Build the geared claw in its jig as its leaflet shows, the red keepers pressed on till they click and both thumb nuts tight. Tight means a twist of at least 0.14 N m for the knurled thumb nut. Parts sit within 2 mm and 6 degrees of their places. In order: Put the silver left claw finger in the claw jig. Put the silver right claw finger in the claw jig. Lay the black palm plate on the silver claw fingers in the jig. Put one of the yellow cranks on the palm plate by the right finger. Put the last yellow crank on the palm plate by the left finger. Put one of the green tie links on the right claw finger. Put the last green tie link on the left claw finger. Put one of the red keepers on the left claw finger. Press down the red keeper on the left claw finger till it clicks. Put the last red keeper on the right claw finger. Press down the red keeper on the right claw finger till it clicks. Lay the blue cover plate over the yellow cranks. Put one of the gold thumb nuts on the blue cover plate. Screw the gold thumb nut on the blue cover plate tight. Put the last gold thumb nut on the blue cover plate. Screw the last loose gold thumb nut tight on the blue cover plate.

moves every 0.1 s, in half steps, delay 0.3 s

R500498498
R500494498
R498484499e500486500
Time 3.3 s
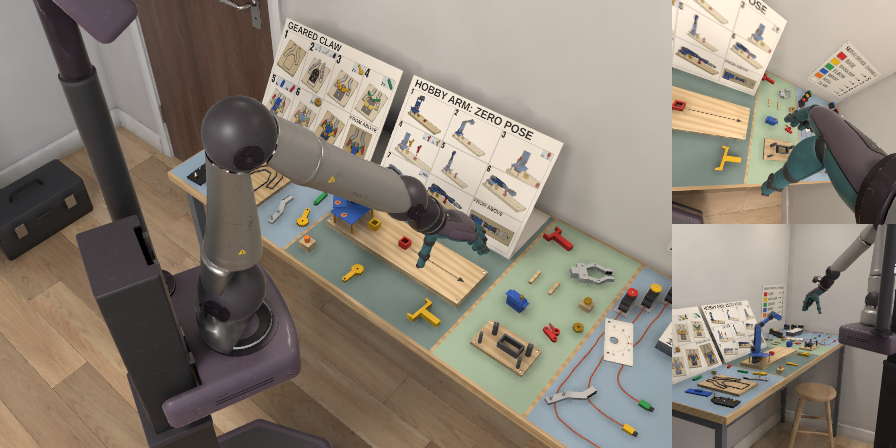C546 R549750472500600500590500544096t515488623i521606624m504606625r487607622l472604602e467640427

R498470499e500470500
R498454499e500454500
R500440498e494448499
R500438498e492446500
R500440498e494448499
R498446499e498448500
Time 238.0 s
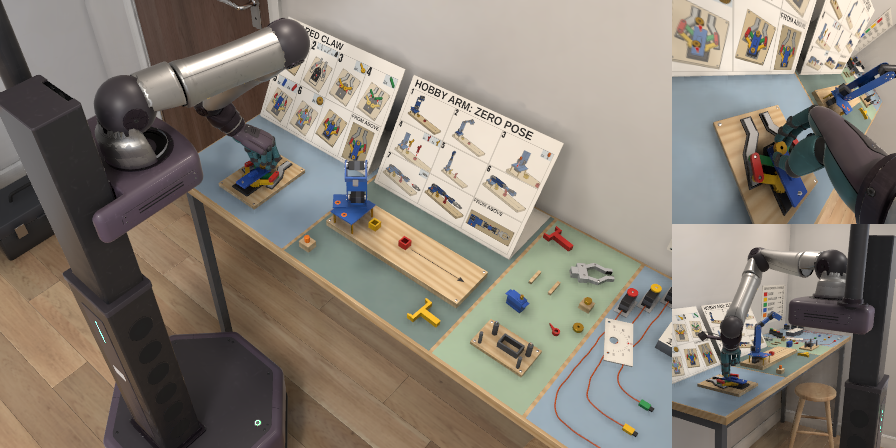C546 R445799599500600500599500488014t515531624i524559625m506561625r490540563l479539558e471689563

R497500495500596500500t509528489i497488495m499486493r500500497l500500498
Rt511528489m499484492l500500498
Rt512528489r499501498l500501498
Rt513528488
hold
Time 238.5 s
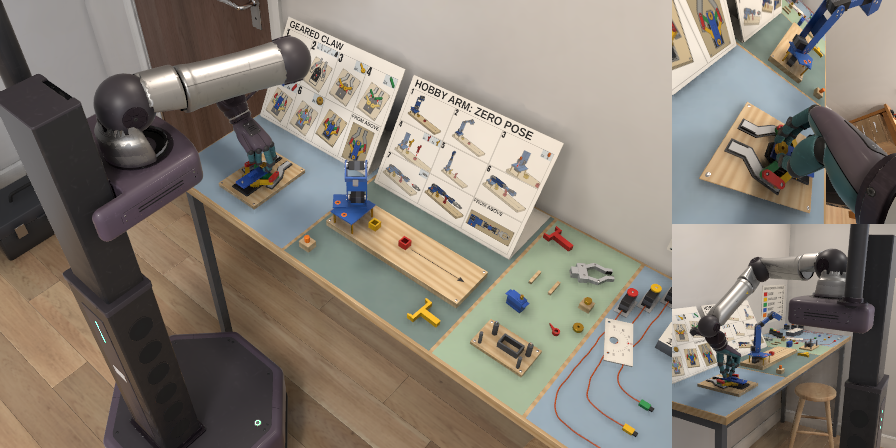C546 R446800599501600500564500423012t508532623i524556624m506562625r491540559l479539554e471699563

R497500497t511522493i497491497m499487495
R498500499t504507498i499497499m500495498
Rt500499500i500501500m500501500
R498498499t500497500i500503500m500503500
Rt500495500i500505500m500504500
R500494498
R500492498t500498500
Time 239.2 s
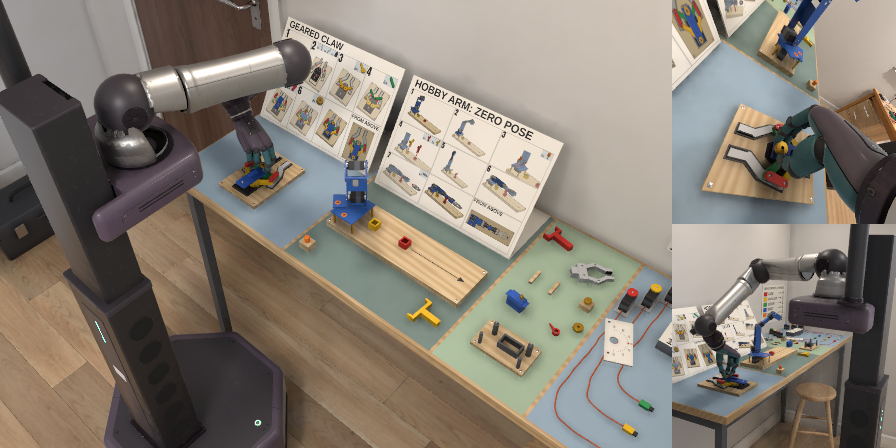C546 R445799599501600500559500419015t508531623i525558625m507563626r490540557l479540552e471700562

R500488498t501500500i500502500r500500501l500500501
R500486498500494500500t504500501i500503501m499500500r500499504l501498502
R500488498500454500500t505500501l500499505e500480502
R500492498500408500500t505500501i499502501r500501505e501460504
R500496498500374500500i499501500r500501504l500500503e497444507
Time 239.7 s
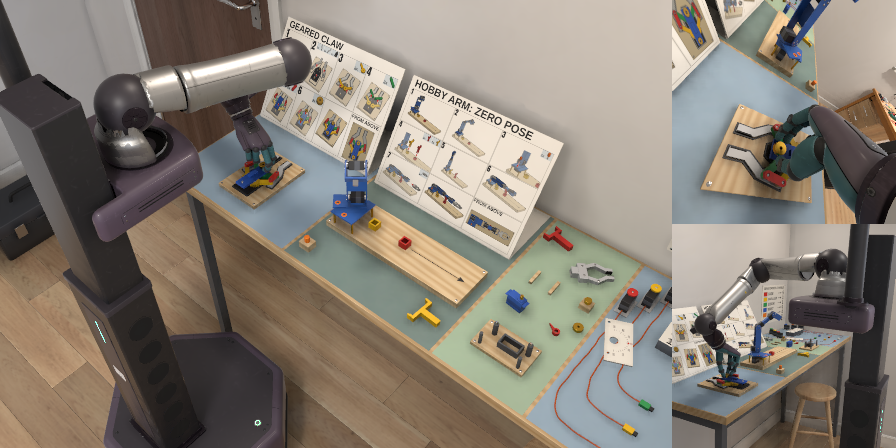C546 R445798599500600500558500419023t508527623i525563625m507567626r490540558l478540553e471699562

R499496496500370500500i499501500r500501503
R499500496500406500500t501500500r500500502l501500502
R499506496500450500500r500500502
R500510498
R500510498l500500501
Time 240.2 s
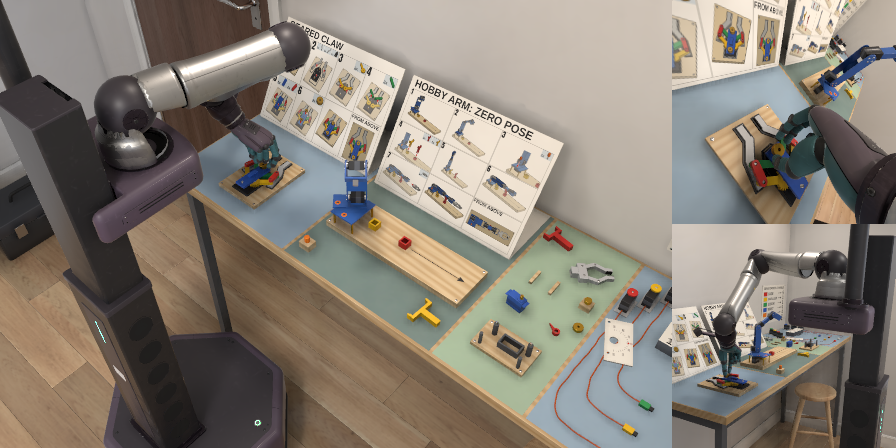C546 R445797599500600500597500476024t514527624i524566626m506567626r490541564l478539558e471690563

R500506498
hold
hold
hold
Rt501505500i500494500m500494500
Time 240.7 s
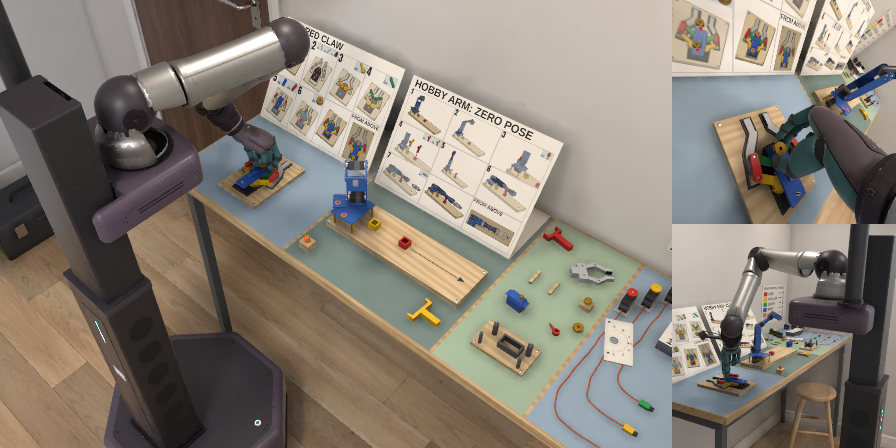C546 R445799599500600500599500489024t514527624i524566626m506567626r490540566l479539560e471688563

R500500498
Ri500494499m500494499
R500500498t500499500i500493500m500494500
Rt501506498i500496499m500496498
Rt502519494i498492497m500492496r500500498l500500498
Rt503531488i497488494m499488493r500500497l501500497
Rt504532487i497486494m499487493
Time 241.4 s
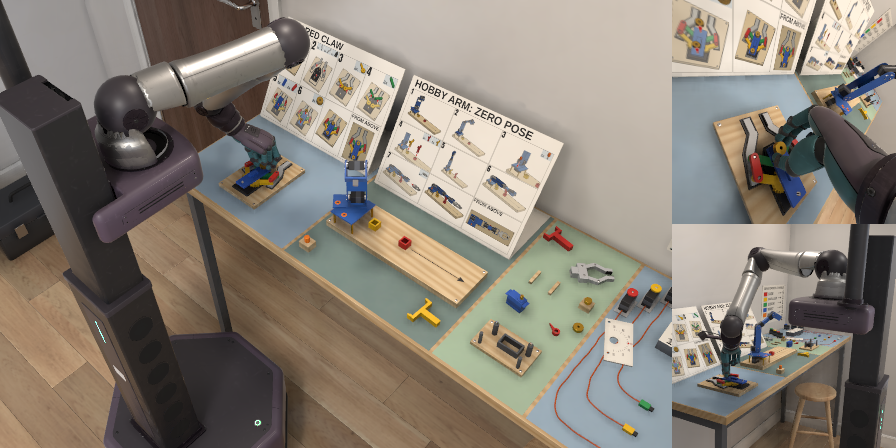C546 R445799599500600500599500489016t515529625i524560626m506561626r490540566l479539560e471688563

Rm499486493r500500497l501501497
Rr500500497
Rl500500498
R500500498r500500497l500500498
hold
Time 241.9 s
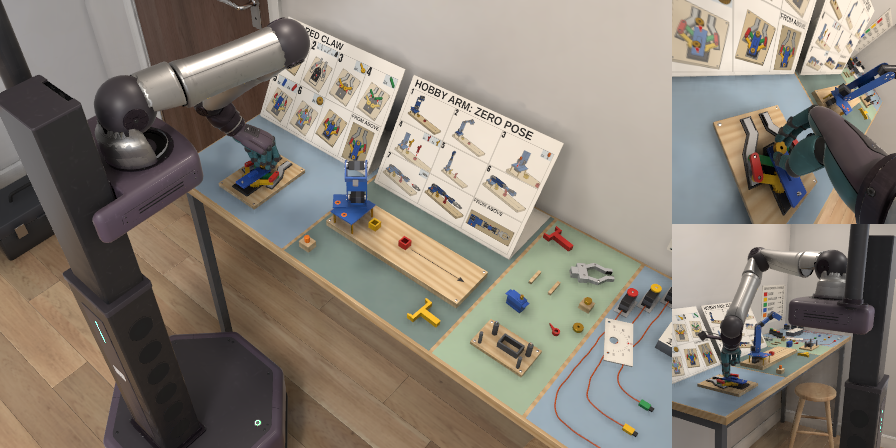C546 R445799599500600500599500489013t514532624i523559625m506560625r490540563l479539556e471688563

R500502498r500501497l500501498
R500502498500526500500e500522500
R500504498500570500500
R500504498500612500500r499501498l500501499
R499502496500634502500e502570491
R497502497499616502500
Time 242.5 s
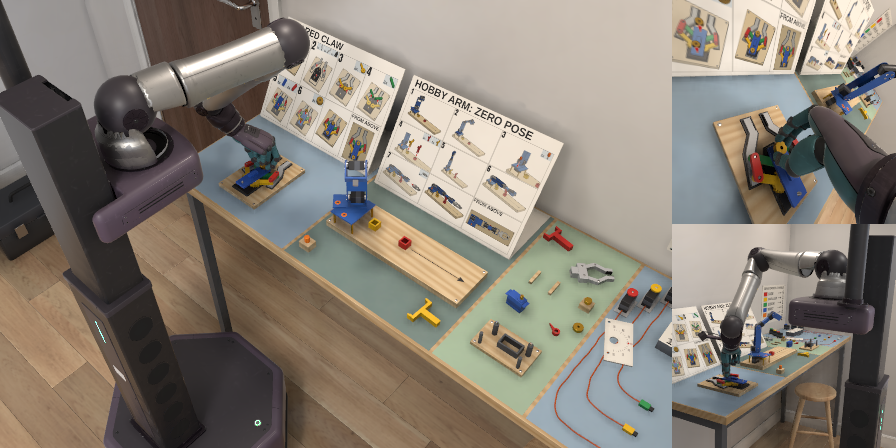C546 R445799599500600500599500486013t514532624i523559625m506560625r490541558l479540552e471689563

R496502493499574502500t510529488m499482492r500501499l500501499
Rt513529488i498490496
hold
Rt515529488i497489496r500501500
hold
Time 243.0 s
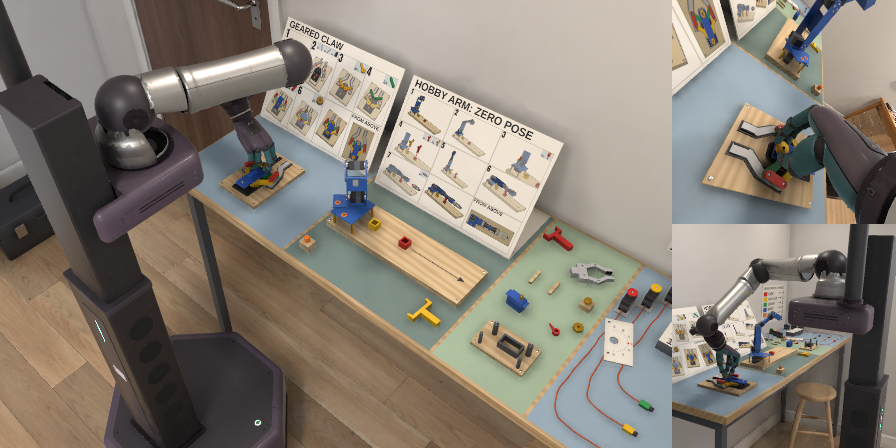C546 R446799599500600500562500421011t508533623i524556624m507562625r490542556l478542551e471700562

Rt508515495i498494497m499491496
Rt499500500i501499500m500500501r500499500
R497500497t499498500i501501500m500502500
Rt500496500i500503500m500504500
Rt502495500i500507499m500506499r500499502l500499501
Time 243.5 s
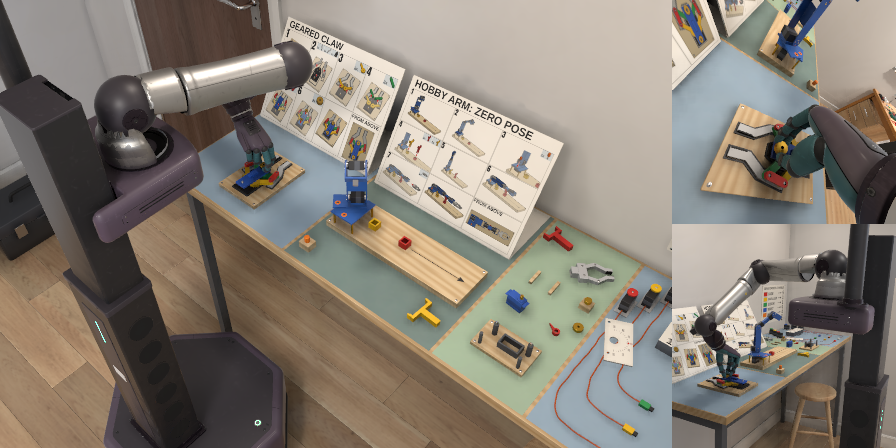C546 R445799599500600500559500419012t509532623i524558625m507562625r490543556l478542551e472701562

Rt505496501i500508500m499504500r500499506l501497503
Rt505499501i499507500r500499505l501498506
Ri499502501m499499500l501499504
Rt502501500r500500502l500500502
R500498498r500500502l500500502
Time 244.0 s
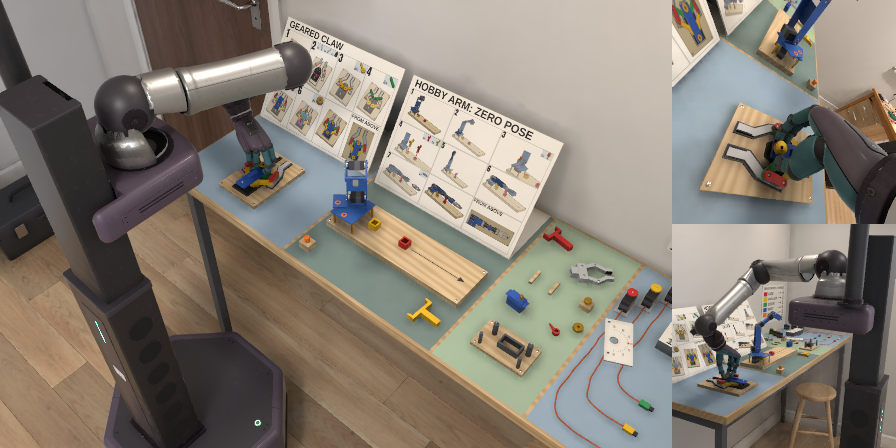C546 R445800599500600500558500419024t510527624i525564625m507567625r490541558l478541552e471701562

R500494498t501500500
R500486498r500500502
R500476498r500500502l500500502
R500468498r500500502
R500460498r500500502
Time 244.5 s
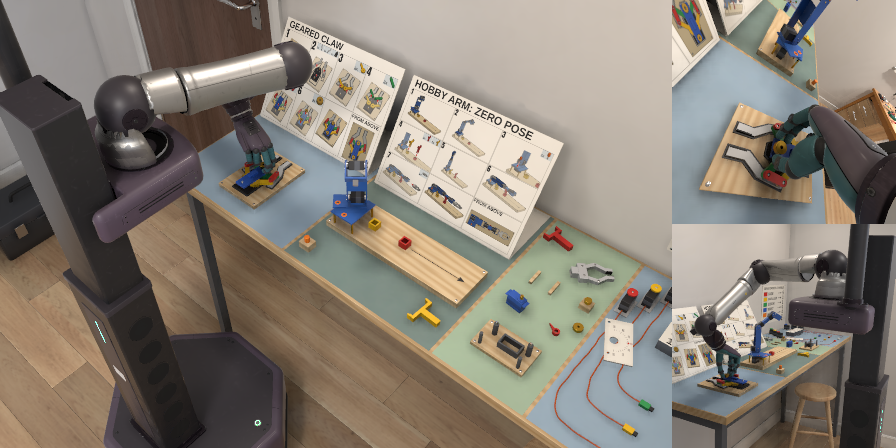C546 R445799599500600500558500419024t514527624i524566626m506567625r490541563l478540557e472701562

R500454498
R500458498r500499501l501499501
R500474498
hold
hold
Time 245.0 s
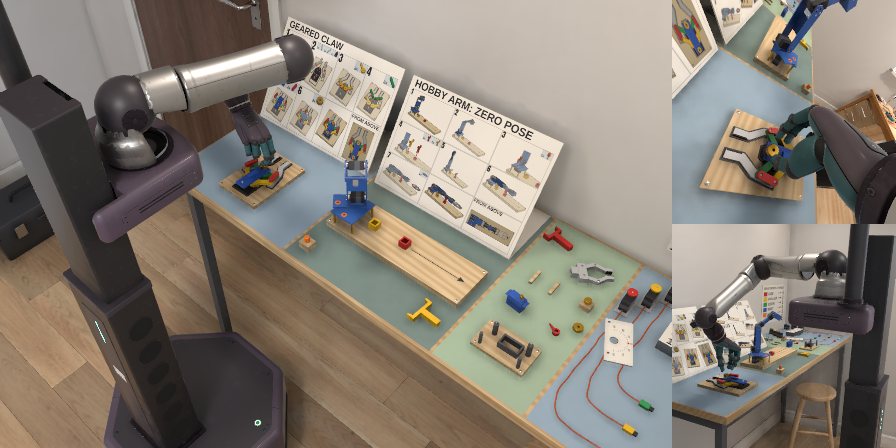C546 R445792599500600500558500419024t515527624i524566626m506567625r490541566l478540559e472696561

R500498498
hold
R496490491t500496500i500504500m500504500e507502494
R486478476
R472472449500492500500i500504500
R454478418502480500500
R440486391500464500500e511484475
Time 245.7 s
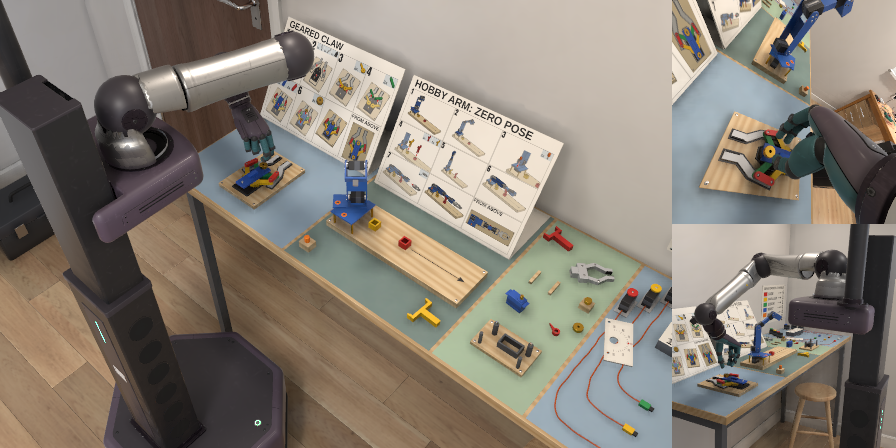C546 R445789599500600500558500419026t515526624i524567626m506567625r490540566l479539560e473694560

R433494378500452500500e508488482
R433498380500450500500e503498493
R440498391500458500500e499504502
R451498411500472500500
R461498431
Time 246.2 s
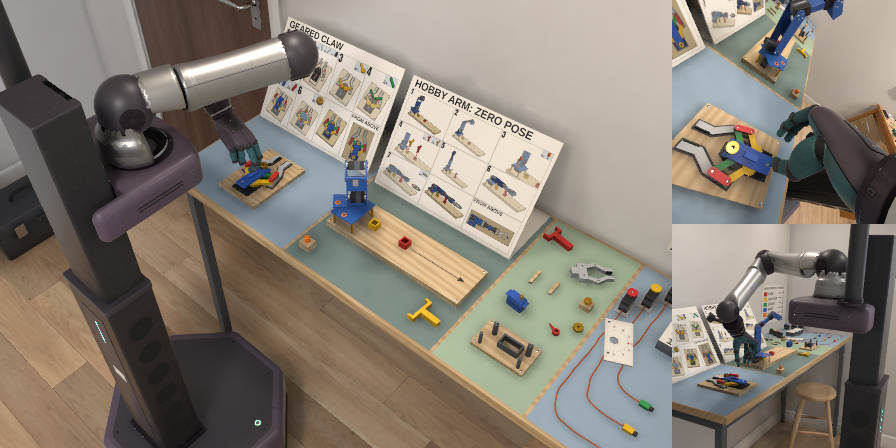C546 R436785582500600500571500430032t514523624i524571626m506570625r490540566l479539560e475690555

R473500455
R486500476
R496500491498500500500
hold
hold
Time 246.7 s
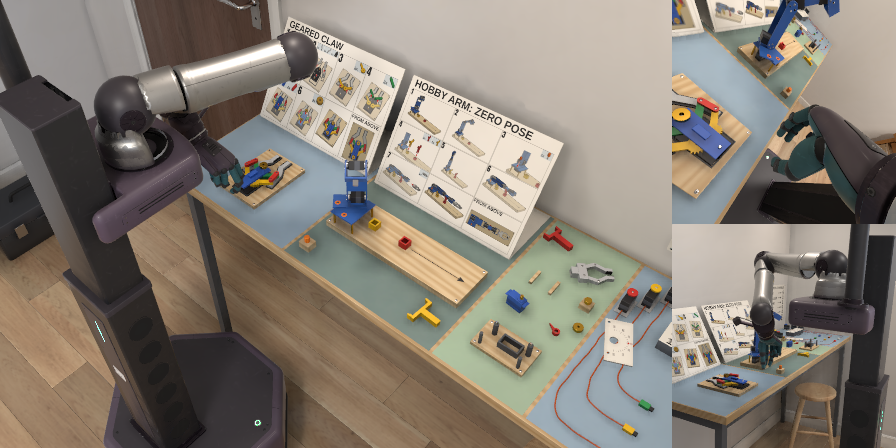C546 R426785563500600501584500446032t514523624i524571626m506570625r490540566l479539560e475692556

hold
B500497500
B499491500
B498482500
B496473500
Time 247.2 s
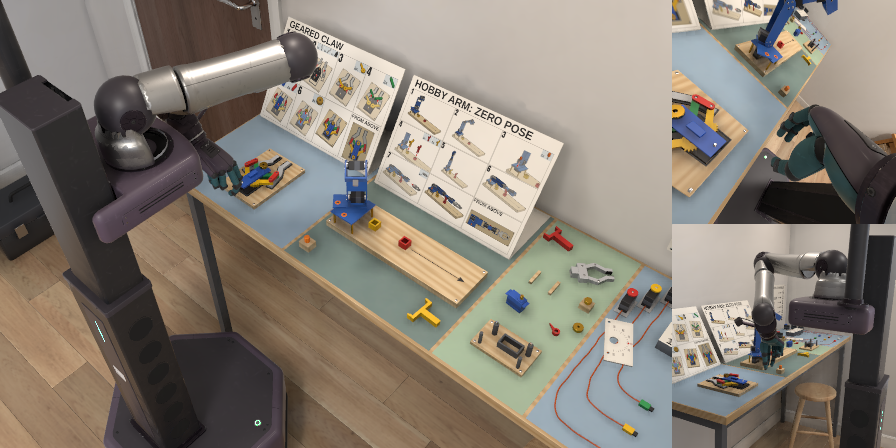C546 R426785562500600500584500446032t514523624i524571626m506570625r490540566l479539560e475692556

B495463500
B494455500
B494447500
B493441500
B492436501
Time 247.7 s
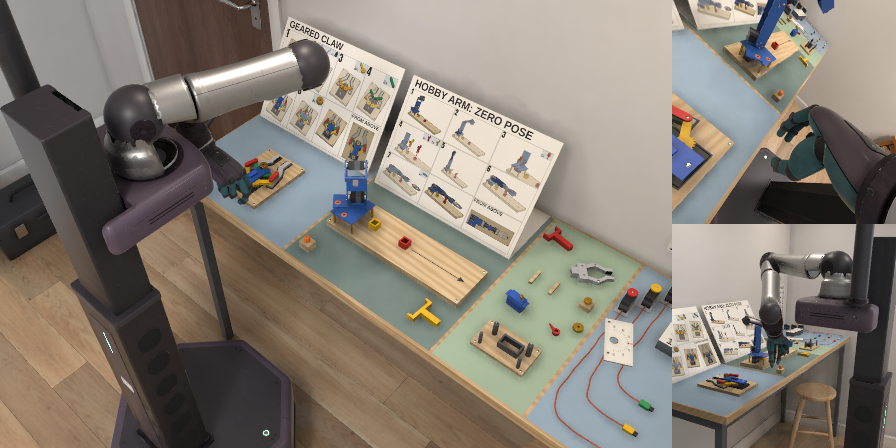C546 R434785553500600500584500446032t514523624i524571626m506570625r490540566l479539560e482692548

B492432501
B491429501
B491427500
B491426500
B491427500
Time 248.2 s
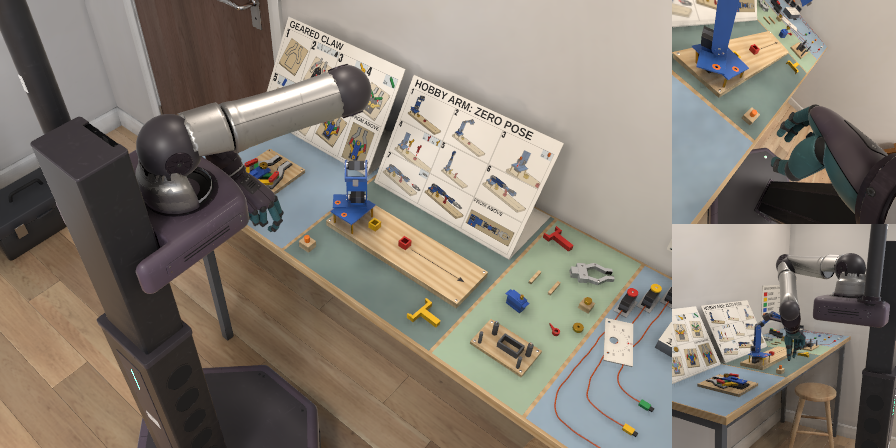C546 R455785528500600500584500446032t514523624i524571626m506570625r490540566l479539560e501692525

B491430500
B492433500
B493438501
B493444501
B494452500
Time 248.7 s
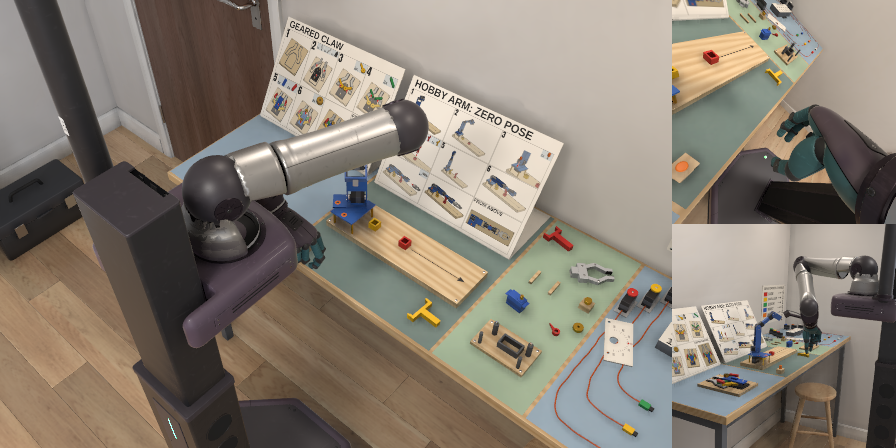C546 R479785500500600500584500446032t514523624i524571626m506570625r490540566l479539560e526692497

B495459500
B496468500
B497477500
B498486500
hold
